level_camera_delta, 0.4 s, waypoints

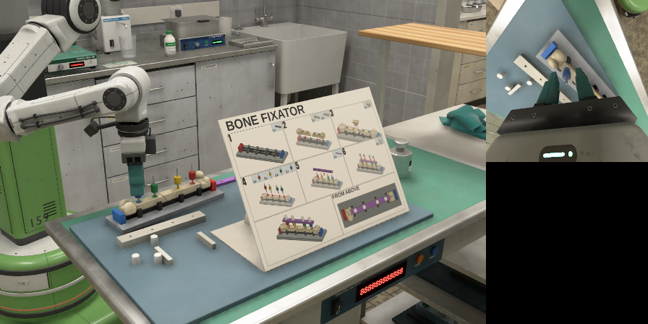R -235 505 1095, 0 100 -1, -14 1 99, 34. Base. Camera 599, 0 38 93, 100 0 0

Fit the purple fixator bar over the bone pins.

R531429496498463507500 B500500500
